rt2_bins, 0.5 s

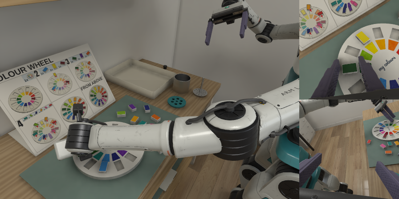R 400 -37 340, -27 81 -52, 90 2 -43, 128. L 613 558 57, 56 -27 -79, -43 -90 0, 45. Base. Camera 193 780 576, 46 -67 -58, -81 -59 4

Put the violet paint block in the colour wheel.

0 128 128 128 128 128 128 0 137 63 141 128 126 136 166 128 128 128
